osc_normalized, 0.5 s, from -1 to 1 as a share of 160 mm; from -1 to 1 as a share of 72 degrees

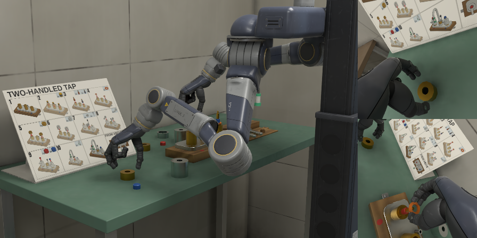R 398 82 155, 2 -1 -100, 76 65 1, 20, tips 16 27 125, 24 62 125, 7 63 126, -10 43 56, -22 42 51. L 389 401 46, 0 0 -100, -86 -51 0, 59, tips 15 -10 124, 24 -83 125, 7 -84 125, -10 -40 66, -21 -39 59. Base. Camera -678 1372 487, 65 -74 -20, -75 -66 0

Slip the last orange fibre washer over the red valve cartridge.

[0.002, 0.003, -0.206, -0.005, -0.004, 0.000, 0.89, 0.000, 0.000, 0.000, 0.000, 0.000, 0.000, 0.000, 0.000, 0.000, 0.000, 0.000, 0.000, 0.000, 0.000, 0.000, 0.000, 0.000, 0.000, 0.000, 0.000, 0.000, -0.22, 0.000, 0.000, 0.000, 0.000, 0.000, 0.000, 0.000, 0.000, 0.000, 0.000, 0.000, 0.000, 0.000, 0.000, 0.000, 0.000, 0.000, 0.000]
